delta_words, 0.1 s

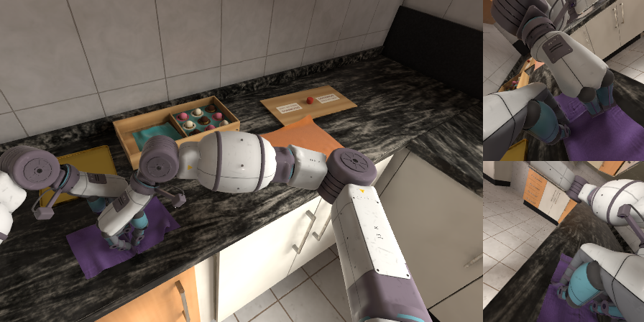R -235 642 349, 0 100 -1, -85 -1 -53, 0, tips 22 48 152, 25 68 153, 9 56 78. L -289 641 429, -1 100 1, -85 0 -53, 0, tips 21 -46 154, 28 -65 156, 9 -54 89. Base. Camera 662, 5 70 72, 100 -7 0

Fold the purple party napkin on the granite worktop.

R down 1t501511496i502489496m500500500 L down 3 tipaway 0 open 1t502479493i500520492m500500496 B500500500
